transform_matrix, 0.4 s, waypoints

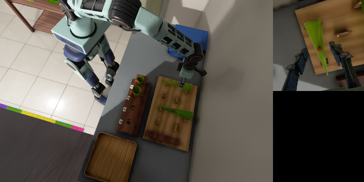R 663 67 124, 11 3 -99, 22 -98 0, 62. Base. Camera 578 -415 950, -14 32 -94, 87 49 4
matrix: 0.969 0.218 0.114 0.663 0.216 -0.976 0.026 0.067 0.117 -0.001 -0.993 0.124; gripper: 0.062
base: 0.000 0.000 0.000

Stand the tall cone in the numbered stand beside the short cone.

matrix: 0.969 0.217 0.118 0.663 0.216 -0.976 0.027 0.066 0.121 -0.001 -0.993 0.068
